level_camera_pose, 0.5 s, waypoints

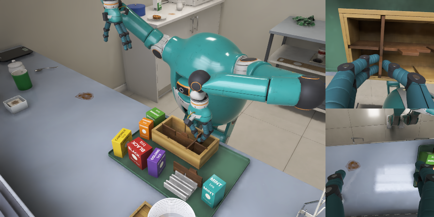R -212 383 1032, 0 100 0, 76 0 -65, 126, tips 0 -75 146, 12 74 147, -12 74 147. L 123 615 671, 6 100 1, -74 4 67, 3, tips 0 12 145, 12 -8 146, -12 -8 147. Base. Camera 688, -1 59 81, 100 2 0
R447596508500600500576500435126t500500500i500500500m500500500 L531654418506600501426504567003t500500500i500500500m500500500 B500500500

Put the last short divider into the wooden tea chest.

L531648417507600500429504570023t500509500i500490500m500489500
